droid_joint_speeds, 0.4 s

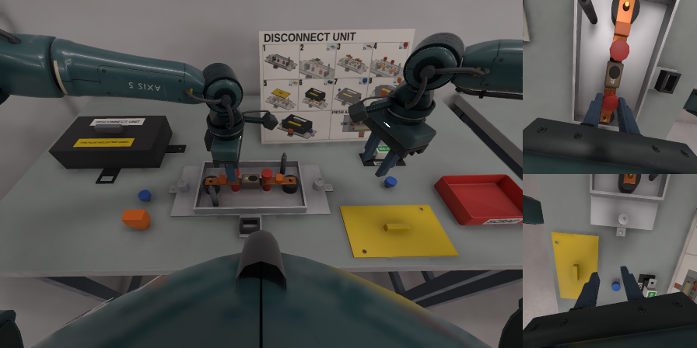R joints 111 54 -114 112 -81 80 125, 425 -243 115, 0 0 -100, 95 33 0, 38. L joints 101 23 -110 99 -82 73 160, 443 66 66, 0 0 -100, -100 5 0, 26. Torso joints 401. Base. Head 0 50. Camera 106 0 458, 64 0 -77, 0 -100 0

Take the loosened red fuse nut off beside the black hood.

[0.00, 0.00, 0.00, 0.00, 0.00, 0.00, 0.00, 0.65, 0.01, 0.00, 0.01, 0.00, 0.01, 0.01, 0.00, 0.85, 0.000, 0.000, 0.000, 0.000, 0.00, 0.00]
